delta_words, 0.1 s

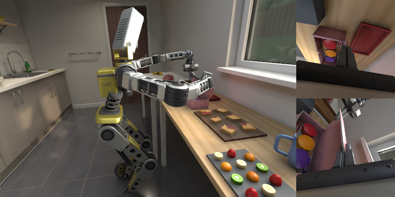R 351 215 945, 26 13 96, 30 -95 4, 2. L 346 258 1179, 5 94 -34, 99 0 13, 2. Base. Camera 405, -2 33 95, 100 5 0

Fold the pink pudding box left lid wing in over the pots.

R left 1 down 9 tipaway 2 tipright 17 close 2 L right 0 tipaway 0 close 2 B500500500
